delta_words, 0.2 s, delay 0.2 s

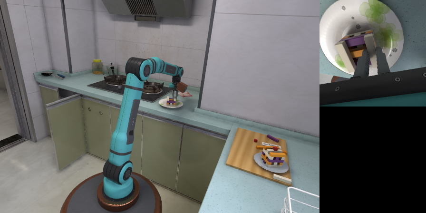R 160 579 1556, 0 100 0, 100 0 0, 16. Base. Camera 1030, 2 39 92, 100 -6 0

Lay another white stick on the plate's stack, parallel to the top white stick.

R down 1 tipaway 0 open 11 B500500500
